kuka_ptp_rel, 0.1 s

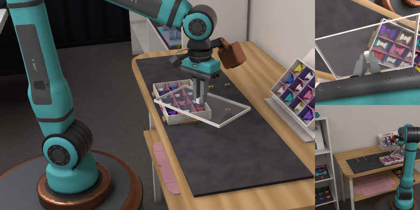R joints 2 -11 123 -1 68 -59, 517 -20 90, 0 -1 -100, -84 54 -1, 13. Camera 676 -1183 658, -22 87 -45, 97 22 -5

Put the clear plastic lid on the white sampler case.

PTP_REL {A1 -2.77, A2 -1.34, A3 1.10, A4 0.05, A5 0.23, A6 8.83}
GRIP(0.1)
